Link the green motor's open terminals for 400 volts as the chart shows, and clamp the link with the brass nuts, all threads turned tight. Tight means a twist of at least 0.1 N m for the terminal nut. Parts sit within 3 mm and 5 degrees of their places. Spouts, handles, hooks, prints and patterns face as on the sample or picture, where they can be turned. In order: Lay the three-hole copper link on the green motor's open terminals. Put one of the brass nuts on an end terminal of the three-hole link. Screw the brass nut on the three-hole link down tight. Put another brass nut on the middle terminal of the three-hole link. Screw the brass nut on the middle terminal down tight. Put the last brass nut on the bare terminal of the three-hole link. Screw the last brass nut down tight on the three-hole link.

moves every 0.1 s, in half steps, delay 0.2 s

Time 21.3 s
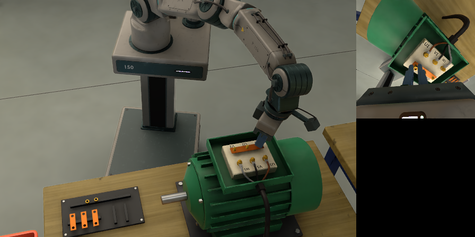C547 R555713422490599505450500414010e526662499

R500508500
hold
R500500500
hold
hold
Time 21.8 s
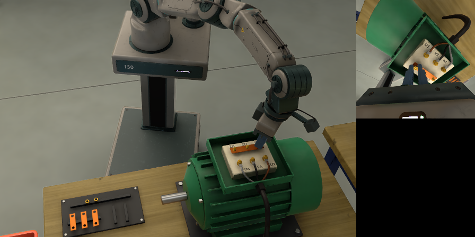C547 R555714422490599505450500414010e526662499

hold
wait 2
R500500500499500496510
R500500500496498493508
R498498500493486487500
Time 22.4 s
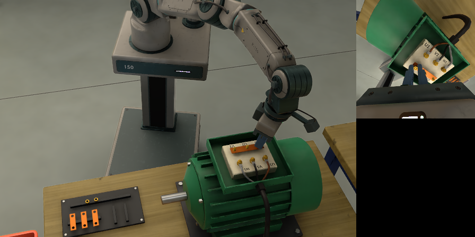C547 R555714422490599506450500414015e526663499

R498498500492470483500
R498498500495438487500
R500500498501408494500
R500500498502392500500
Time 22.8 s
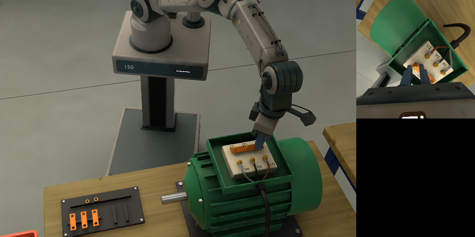C547 R555714422499600501463500407018e526655503

R500500498502388502500
R498500500502388500500
R498500500502388500500
R498500500502388500500
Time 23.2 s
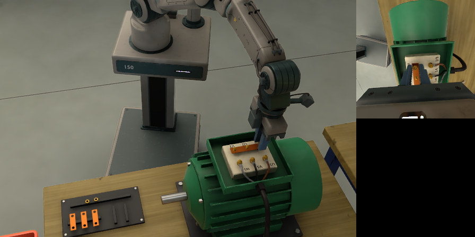C547 R555714422500600500536500407018e523652503

R500498500502388502500
R500500500502388502500
R500500498502388502500
R498500500502388500500
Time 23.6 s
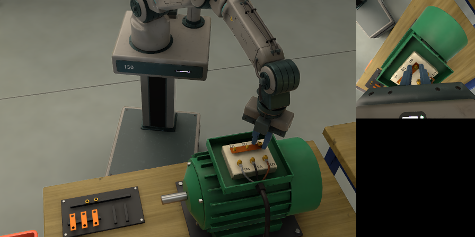C547 R555714422500600500592500460018e519651502

R498500500502388500500
R498500500502388500500e492498493
R500500498502390502500
R500500500502390502500
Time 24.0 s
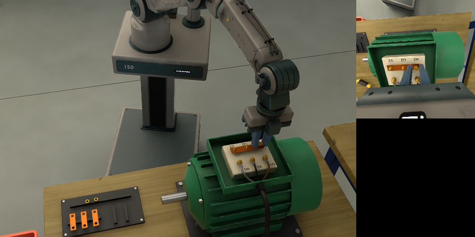C547 R555714422500600500593500537018e516650500

R500500500502388502500
R498500500504388499500
R500500500504388499500
R500500500502388500500
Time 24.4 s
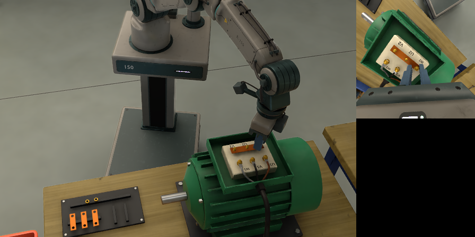C547 R555714422500600500540500592018e514650499

R500500500502388500500
R498500500502388500500
R498500500502388502500
R500500500502388500500
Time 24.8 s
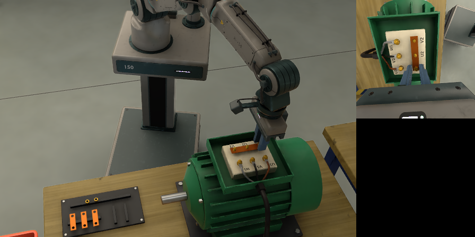C547 R555714422500600500463500593018e511650497

R500500500502388500500
R498500498502390500500
R500500500502396500500
R500500500500432500500
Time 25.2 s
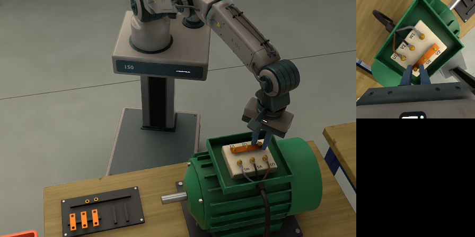C547 R555714422500600500408500539018e507651495

R500500500500472500500
hold
R500500500500500500482
hold
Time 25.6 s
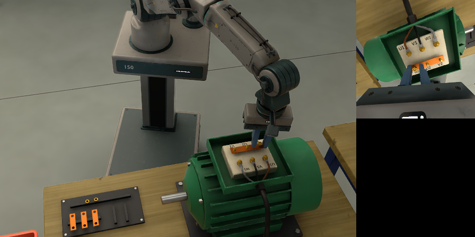C547 R555714422500600500400500500018e506651494

hold
hold
hold
hold
R498500500500548500500
